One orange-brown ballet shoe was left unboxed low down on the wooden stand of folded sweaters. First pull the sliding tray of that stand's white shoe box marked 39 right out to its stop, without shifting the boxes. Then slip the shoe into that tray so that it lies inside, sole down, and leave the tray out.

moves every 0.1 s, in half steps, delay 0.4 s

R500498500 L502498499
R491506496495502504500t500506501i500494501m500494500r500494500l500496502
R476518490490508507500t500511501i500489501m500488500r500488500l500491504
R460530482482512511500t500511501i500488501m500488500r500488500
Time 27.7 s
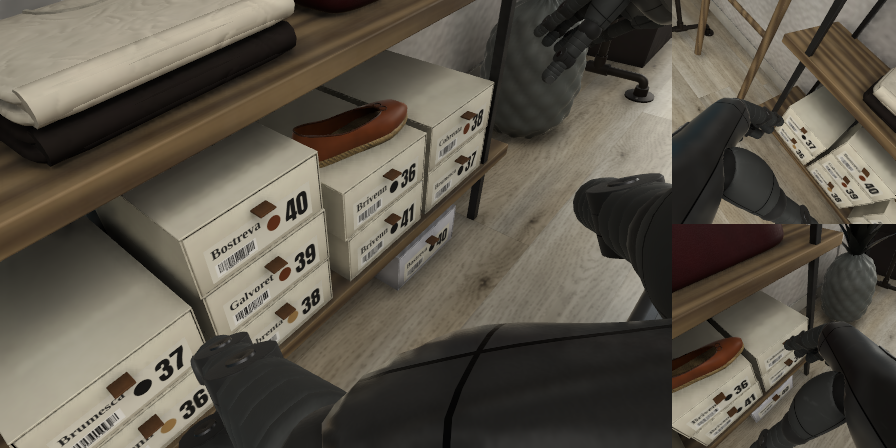C542 R559560390439578516525500597096t515488623i521606624m504606625r487607622l472604602e647550392 L505526272487558580592477531096t515512623i521394624m504394625r487393622l472396602e592546240

R448540477477516515500t500512500i500488500m500488500r500488500l500496502 L501498502
R442546473474518518500t500512500i500489500m500488500r500488500l501494503
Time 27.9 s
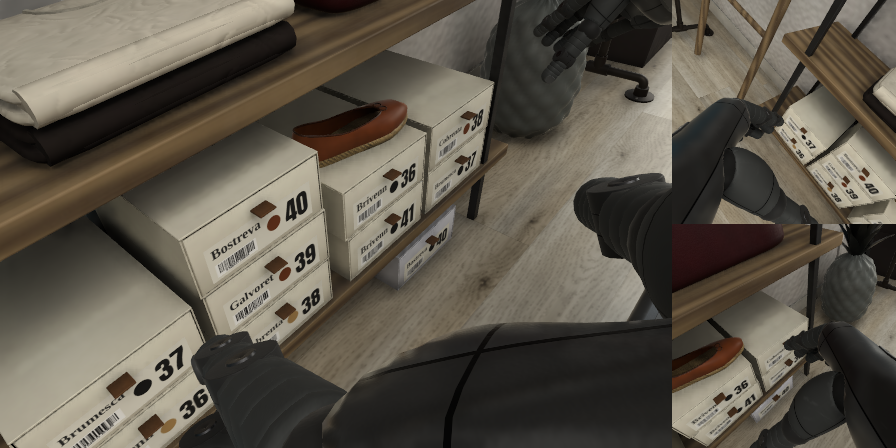C542 R558561390438577515525501597096t515490624i521604625m504605625r487605622l472603603e647550392 L505526272487558580592477531096t515512623i521394624m504394625r487393622l472396602e592546240

R440548473472518518500t500512500i500490500m500488500r500488500l501489503
R438546474472518518500t500512500i500489500m500488500r500488500l500485502
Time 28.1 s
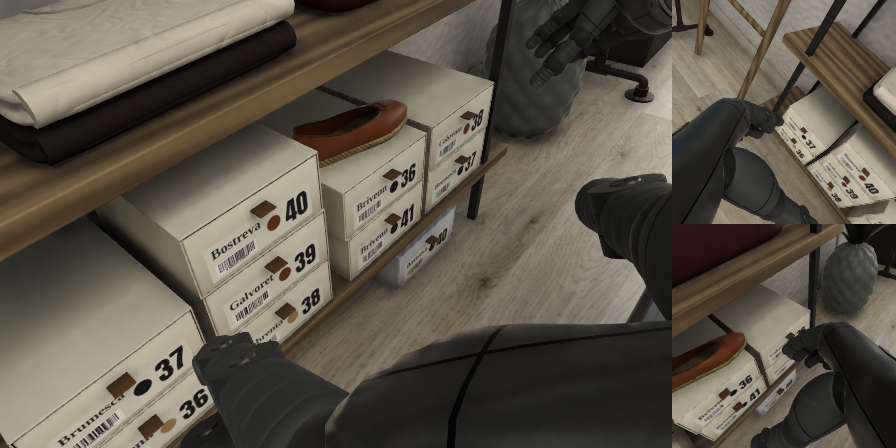C542 R554564388436576513530508595082t515498624i521595626m504595625r488596622l472596606e644552388 L505526272487558580592477531096t515512623i521394624m504394625r487393622l472396602e592546240

R438546472472520518500t500511500i500489500m500488500r500488500l500487500
R438548472472520518500t500510500i500488500m500488500r500489500l500489500e460508468
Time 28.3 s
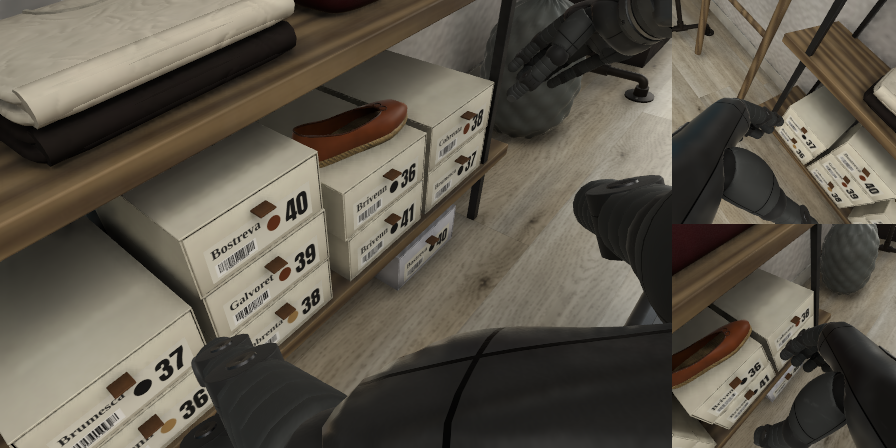C542 R547569385432573511535519592067t515506624i521587626m504588625r488588622l472595607e641553383 L505526272487558580592477532096t515512623i521394624m504394625r487393622l472396602e592546240

R438548472472518518500t500509500i500494500m500495500r500495500l500495500e454506492
R438548472473518520500t500502500i500496500m500496500r500496500l500495500e453506497
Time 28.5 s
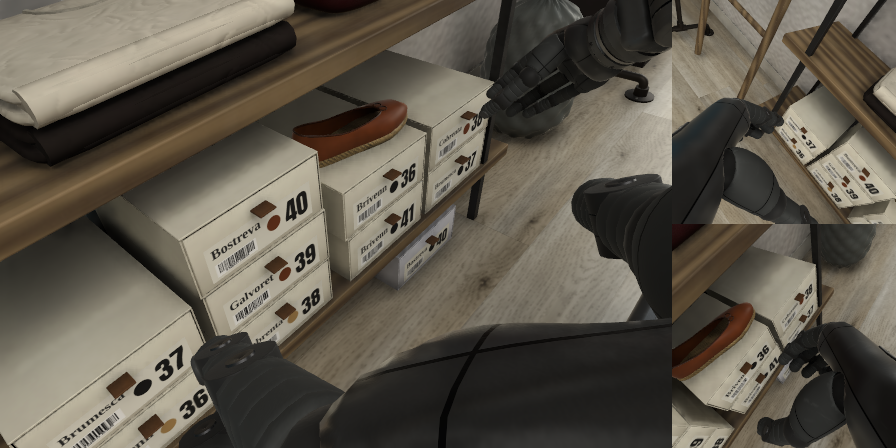C542 R540574382428569508539531587053t515513624i521580626m504580625r488580622l473584609e637555378 L505526272487558580592477532096t515512623i521394624m504394625r487393622l472396602e592546240

R438548472472518518500t500503500i500498500r500498500l500496500e454506492
R440548471470518519500t501508498i500493499m500496499l500497500e451504497
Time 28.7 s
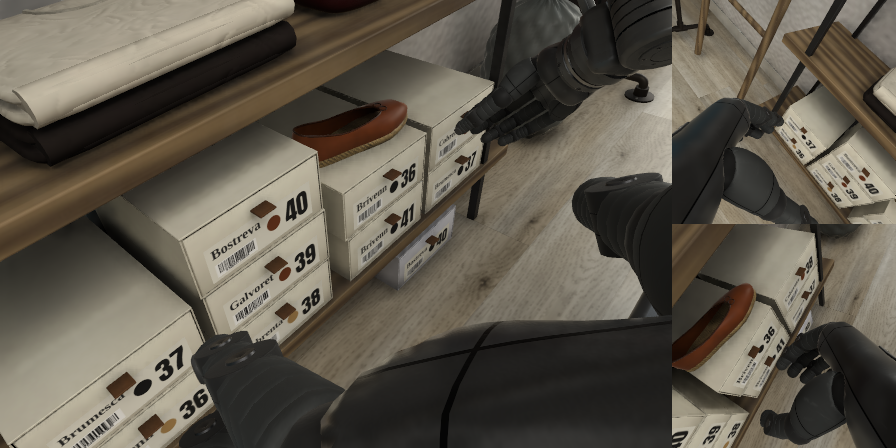C542 R533580379424564507543542580038t515520624i521573626m504572625r488572622l473577609e632556374 L505526272487558580592477532096t515512623i521394624m504394625r487393622l472396602e592546240

R438548472470518519500t500502500i500499500m500499500e451500495
R438548472472518518500i500501500e449498496
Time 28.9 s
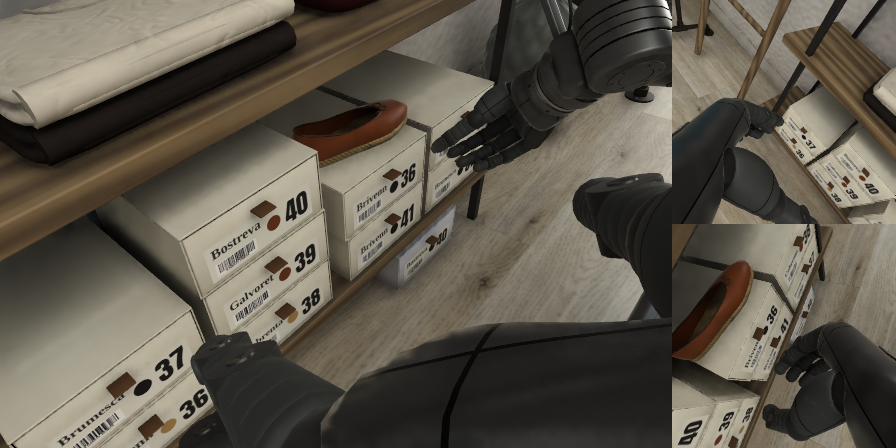C542 R526585376420559507545553572032t515523625i521570626m504570625r488570622l473574609e627556373 L505526272487558580592477532096t515512623i521394624m504394625r487393622l472396602e592546240

R438548472472518518500e447498496
R438550472472518518500m500501500e448496492
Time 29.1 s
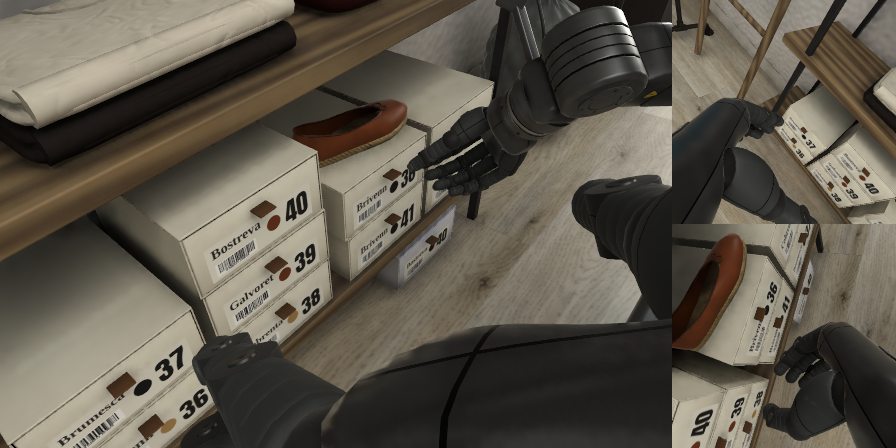C542 R519590373416554506546563562027t515526624i521567625m504568625r488569622l473571609e622557373 L505526272487558580592477532096t515512623i521394624m504394625r487393622l472396602e592546240

R438548472472518518500e445494495
R437546470472518518500e441492496 L502496499
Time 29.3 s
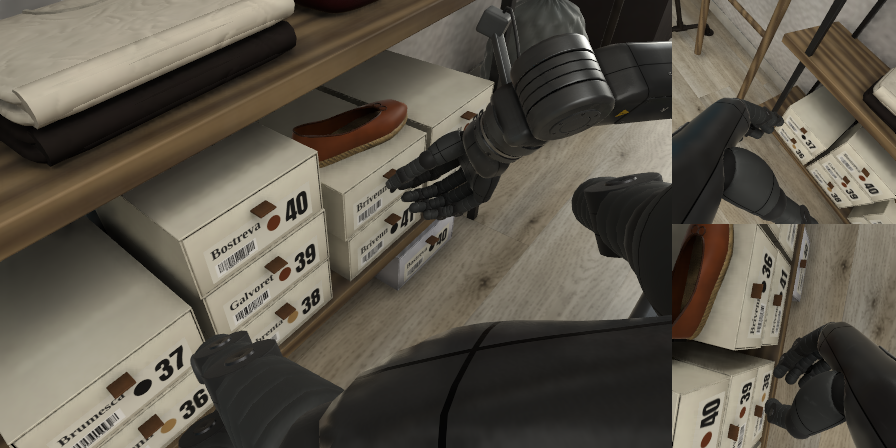C542 R512595370413549507545572552026t515526624i521567625m504568625r488569622l472571609e617556372 L505525272487558580592477532096t515512623i521394624m504394625r487393622l472396602e592546240

R440546473472516518500e438488501
R447542476475514515500e441486498
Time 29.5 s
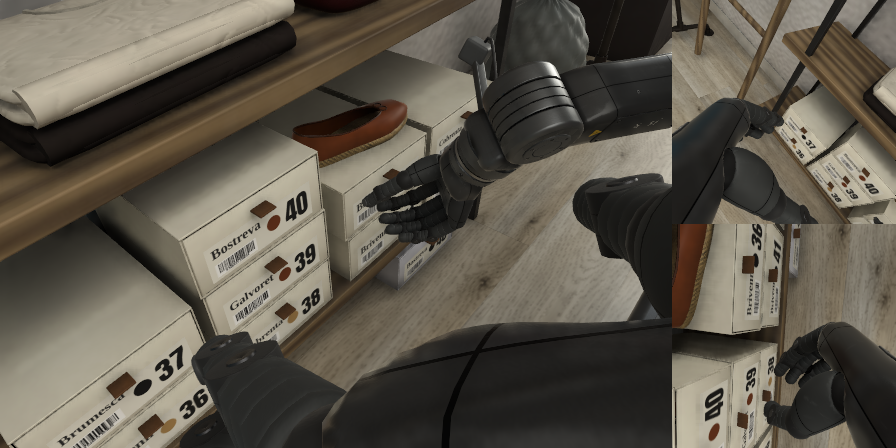C542 R506601367410544509543580542028t515525624i521568626m504568625r488569622l472571609e611556371 L505526272487558580592477532096t515512623i521394624m504394625r487393622l472396602e592546240

R455534482480512512500e447486496
R471522485486508508500e463490496
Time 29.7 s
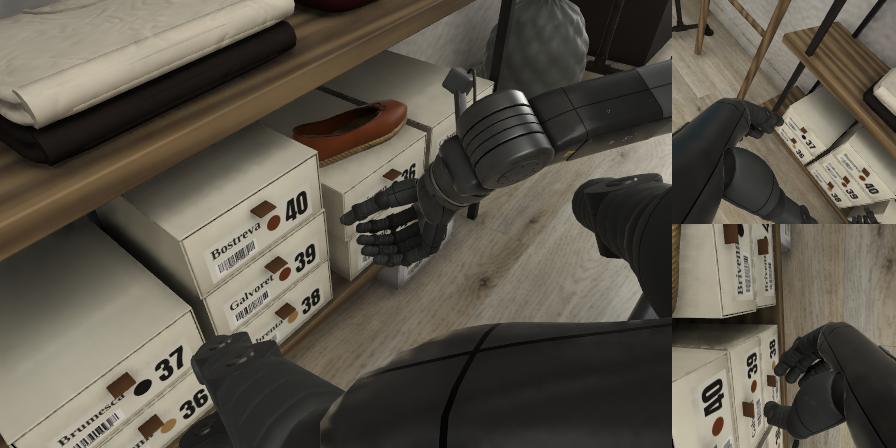C542 R498606364408538511540587530028t515525624i521568626m504568625r488569622l472571609e605555371 L505526272487558580592477532096t515512623i521394624m504394625r487393622l472396602e592546240

R488508495
hold
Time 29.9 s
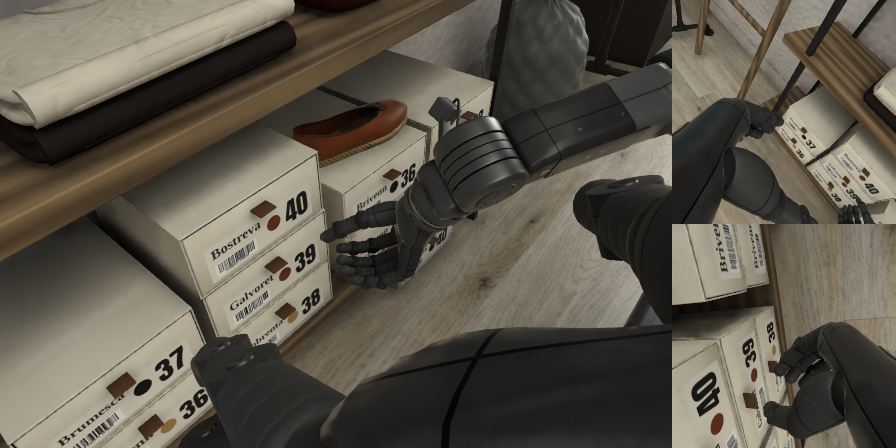C542 R492610361407533513535592520028t515525624i521568626m504569625r488569622l472571609e598554370 L505525272487558580592477532096t515512623i521394624m504394625r487393622l472396602e592546240

hold
hold
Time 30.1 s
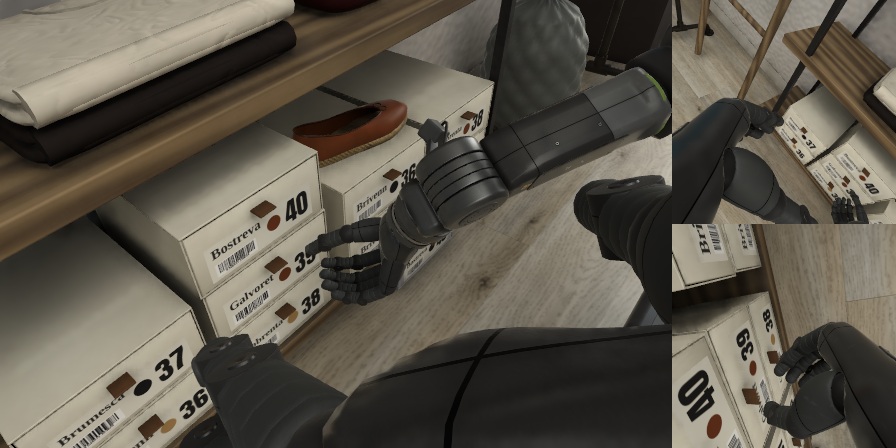C542 R489613360406531515533594513028t515525624i521568626m504569625r488569622l472571609e594553370 L505526272487558580592477532096t515512623i521394624m504394625r487393622l472396602e592546240

hold
hold
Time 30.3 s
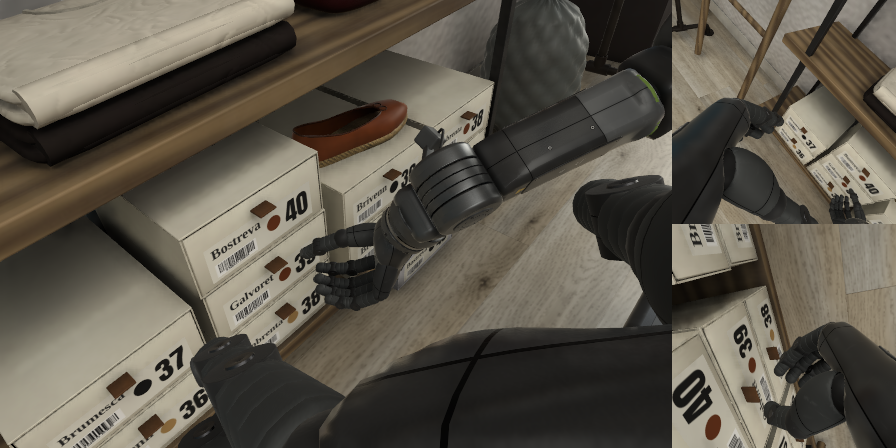C542 R488613360406531515532594512028t515525624i521568626m504569625r488569622l472571609e594552370 L505526272487558580592477531096t515512623i521394624m504394625r487393622l472396602e592546240

R501496502
hold
R502496501
hold
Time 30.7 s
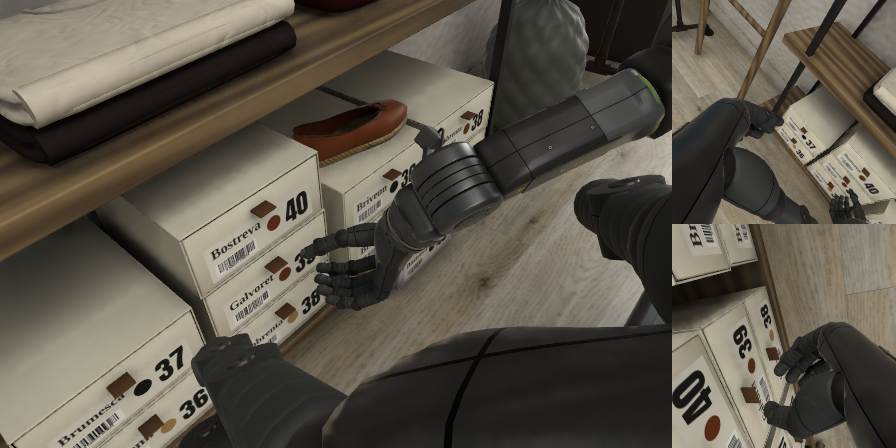C542 R488613360406531514533594513028t515525624i521568626m504569625r488569622l472571609e594552370 L505526272487558580592477531096t515512623i521394624m504394625r487393622l472396602e592546240

hold
R487500506t500501500i500499500r500499500l500498500
R474504510t500506499i500497500m500498500
R464508512t500501500i500499500r500499500l500499500
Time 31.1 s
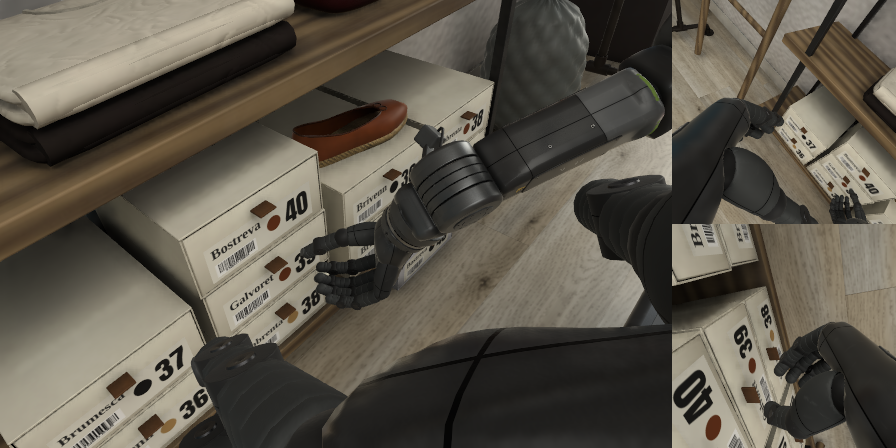C542 R489613360406531514533594513028t515525624i521568626m504569625r488569622l472571609e594553370 L505526272487558580592477531096t515512623i521394624m504394625r487393622l472396602e592546240

R464510512
R465510510
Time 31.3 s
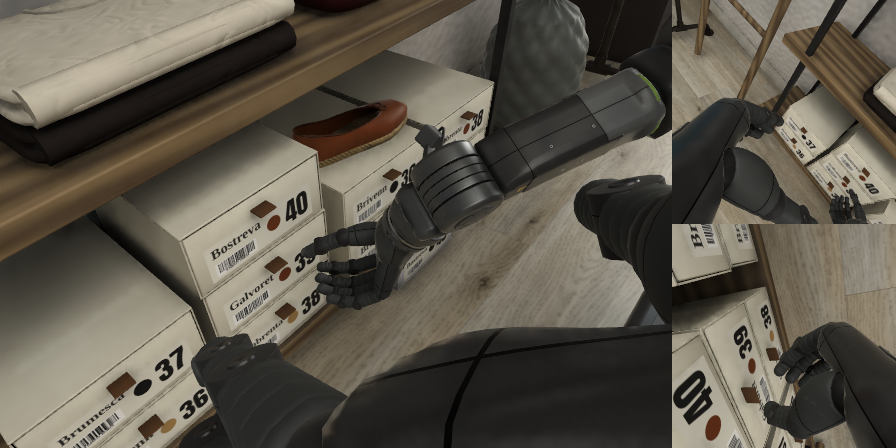C542 R488613360406531514533594513028t515525624i521568626m504569625r488569622l472571609e593552370 L505526272487558580592477531096t515512623i521394624m504394625r487393622l472396602e592546240

R469508507t500502500i500497500m500497500r500497500l500497500
R474506503t500505500i500495500m500495500r500495500l500495500
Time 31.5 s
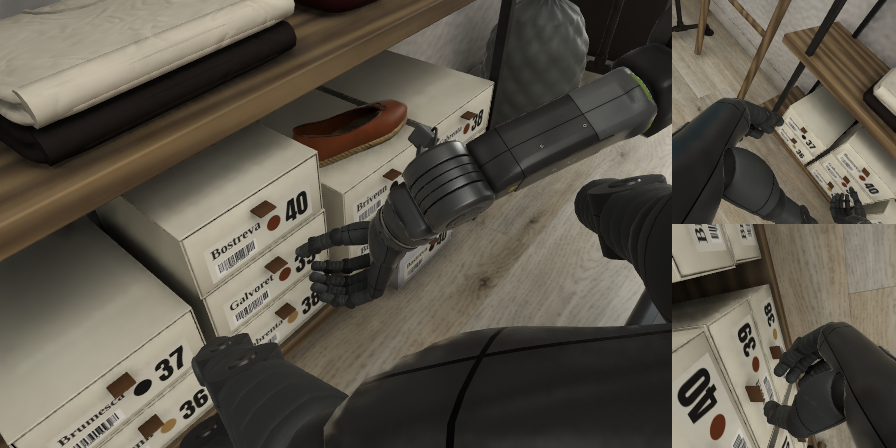C542 R485614361406531515533594513024t515528624i521566626m504568625r488568622l472569609e589551370 L505526272487558580592477531096t515512623i521394624m504394625r487393622l472396602e592546240

R482502503i500494500m500495500r500495500l500495500e466482504
R490500503t500504500i500494500m500495500r500495500l500495500e479490508
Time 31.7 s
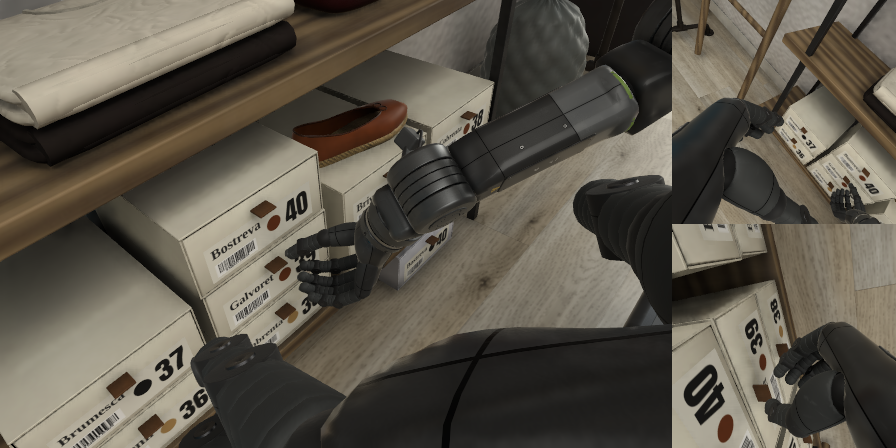C542 R481616362406531515532594513025t515527624i521567626m504567625r488568622l472569609e585549369 L505526272487558580592477532096t515512623i521394624m504394625r487393622l472396602e592546240

Rt500504500i500494500m500495500r500495500l500495500e491496505
Rt500504500i500494500m500495500r500495500l500495500
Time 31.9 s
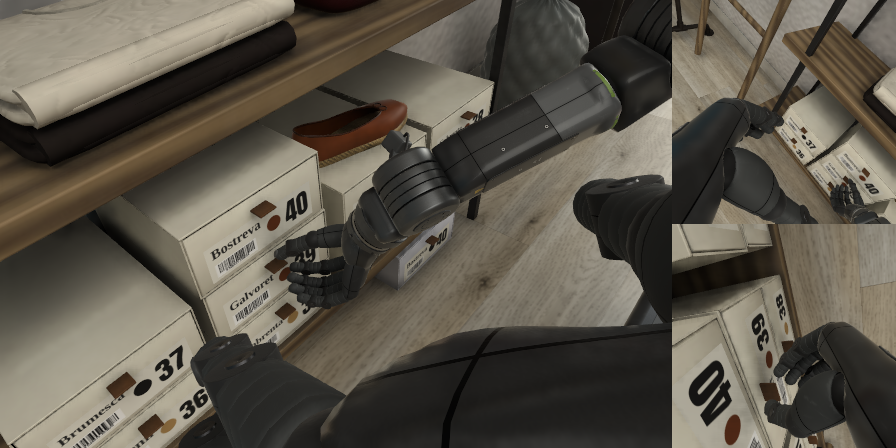C542 R477617363406531515532594513022t515528624i521565626m504565625r488566622l472568609e581547368 L505526272487558580592477532096t515512623i521394624m504394625r487393622l472396602e592546240

R500496500t500504500i500494500m500495500r500495500l500495500
Rt500505500i500499499m500495500r500495500l500495500
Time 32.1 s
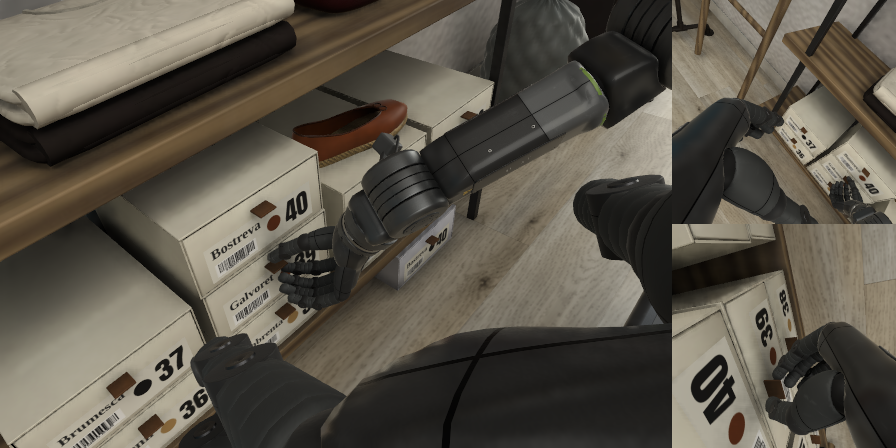C542 R476617363406530515532594513015t515532624i521561626m504562625r488563622l472564609e578545369 L505526272487558580592477531096t515512623i521394624m504394625r487393622l472396602e592546240

Rt500505500m500495500r500494500l500495500
Rt500505500i500500499m500496500l500496500
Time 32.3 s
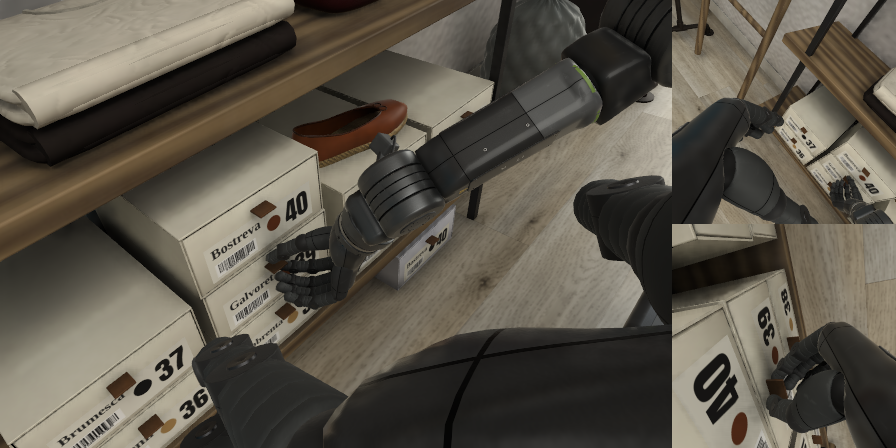C542 R475617363406531515533594513010t515534624i521558626m504558625r488559622l472561609e578546369 L505526272487558580592477531096t515512623i521394624m504394625r487393622l472396602e592546240

R502496499t500502500i500498500m500499499r500496500l500496500
R510496493t500507497i500494498m500497498r500497500
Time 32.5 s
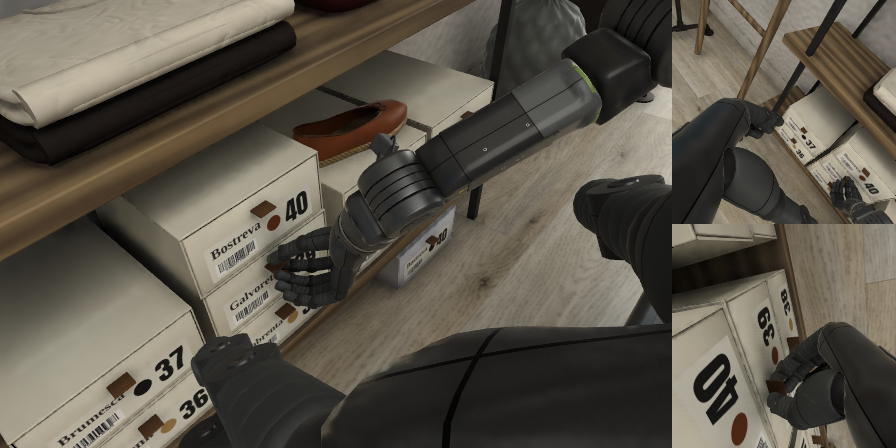C542 R476618363406531515533594513005t515536624i521556626m504555626r488556622l472558609e578545369 L505526272487558580592477531096t515512623i521394624m504394625r487393622l472396602e592546240

R520496484t501515493i499489496m500494496
R534498472t502519491i499487495m501492496e527514499
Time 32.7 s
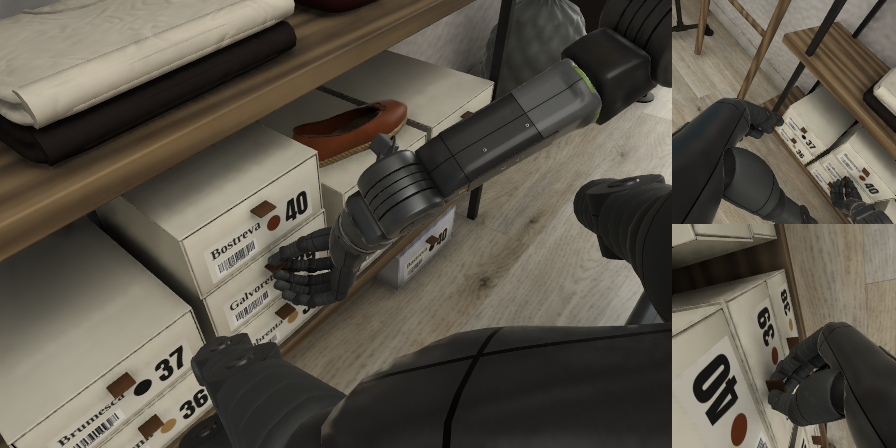C542 R475617363406531515533594513002t515539625i521557626m504554626r488552622l472555609e578545369 L505526272487558580592477531096t515512623i521394624m504394625r487393622l472396602e592546240

R545498462e535516498
R557498452t502517493i499487495m501492496l501499500e540518501
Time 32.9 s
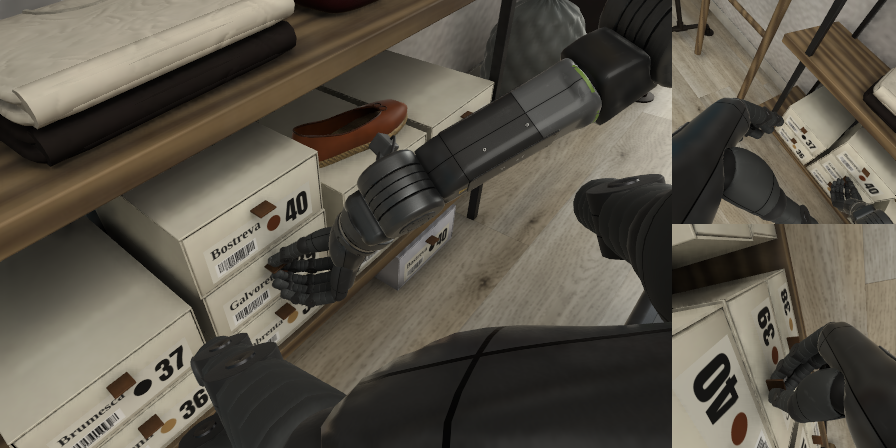C542 R476617363406531514533594513001t515540625i521557626m504554626r488550622l472552609e579546369 L505526272487558580592477531096t515512623i521394624m504394625r487393622l472396602e592546240

R563498445e543518498
R565498442e541516499
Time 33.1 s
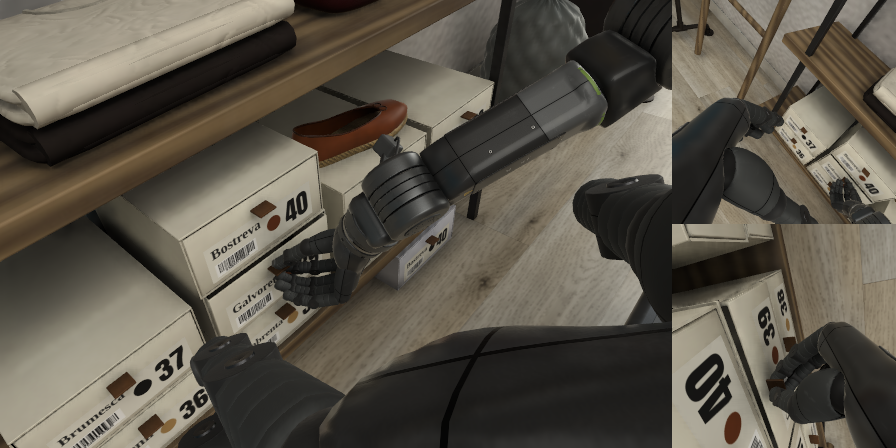C542 R478617361406531514533594513000t515542623i521556626m503554626r488549622l472551609e582547369 L505526272487558580592477531096t515512623i521394624m504394625r487393622l472396602e592546240

R566498441t501514495i499489496m500493497e537514498
R565496444t501511496i499491497m500494497e534510496
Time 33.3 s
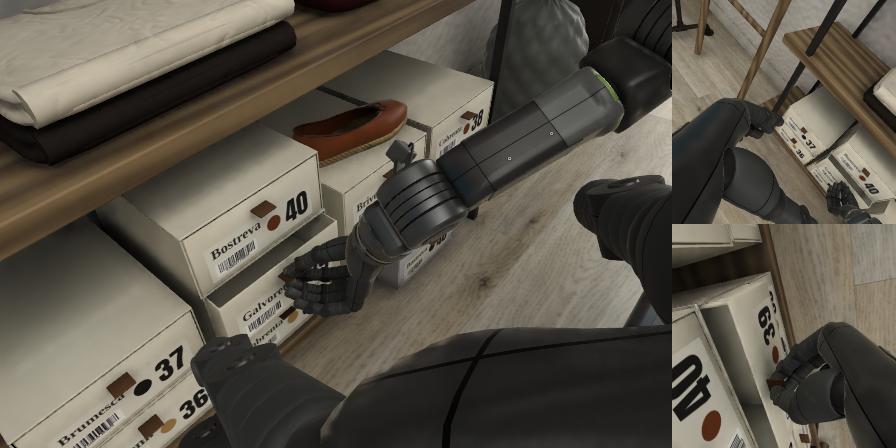C542 R483617356406531514533594512000t516543623i521556626m504554626r488549622l472551609e586549369 L505526272487558580592477531096t515512623i521394624m504394625r487393622l472396602e592546240

R561496445e526508497
R555498451t501511496e522506496
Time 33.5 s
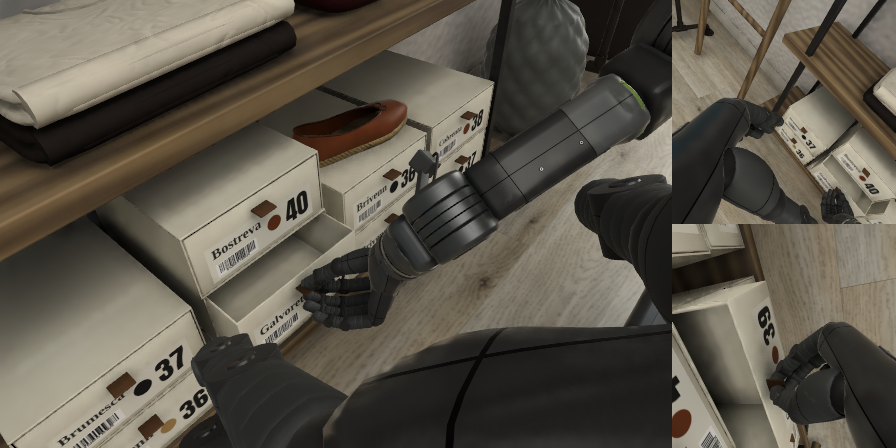C542 R490617350406531515533594513000t516542623i521556625m504554626r488549622l473551609e591551369 L505526272487558580592477531096t515512623i521394624m504394625r487393622l472396602e592546240

R543498461e513504496
R533498470e506500498
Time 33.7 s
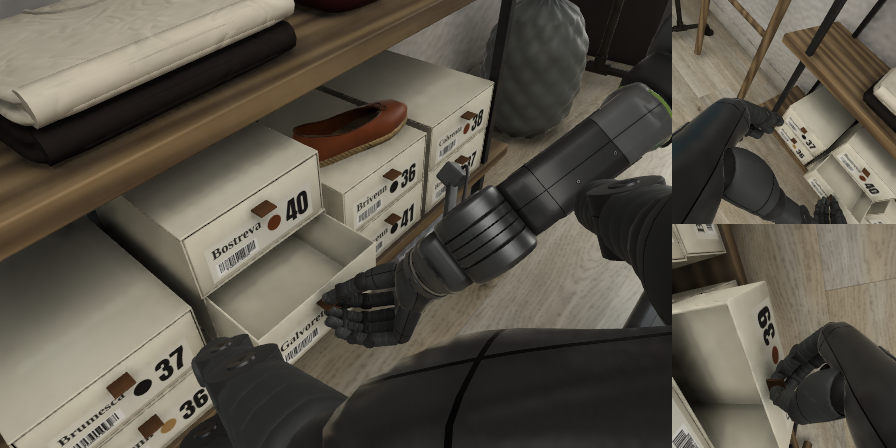C542 R497617344406531514533594513000t516542624i521556626m504553626r488549622l473550609e595553369 L505526272487558580592477531096t515512623i521394624m504394625r487393622l472396602e592546240

R520498482t500508497i500493497m501495498e501500502
R510496491t500503499i500498499m500498499e498500501
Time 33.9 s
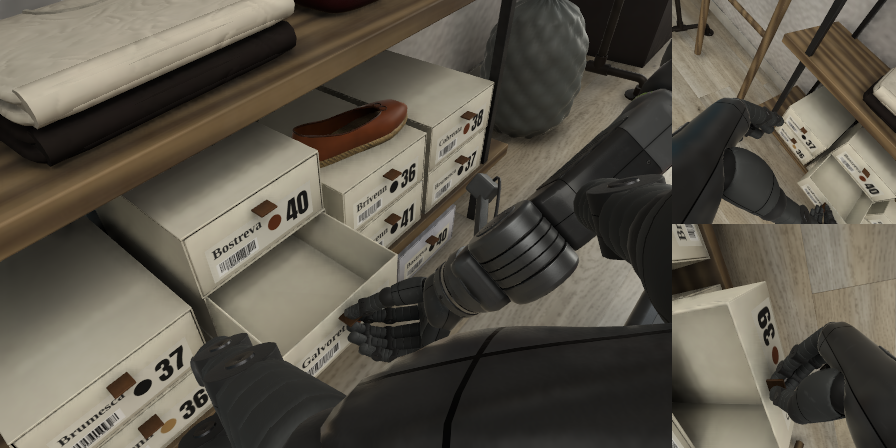C542 R503617338406531515533594513000t516542624i521556626m504554626r488549622l473550609e597553368 L505526272487558580592477531096t515512623i521394624m504394625r487393622l472396602e592546240

Rt500499500i500501500m500501500r500501500l500501500 L501498502
Rt500499500m500501500r500502500l500502500
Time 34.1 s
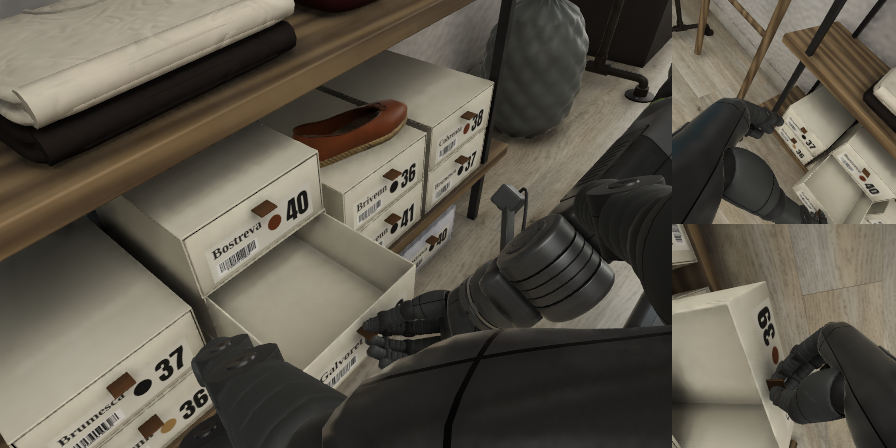C542 R507617334406531515533594513000t516542624i521556626m504553626r488549622l473550609e598554368 L505526272487558580592477531096t515512623i521394624m504394625r487393622l472396602e592546240

R502498499t500498500i500501500m500502500r500503500l500503500
Rt500498500i500502500r500503500l500503500
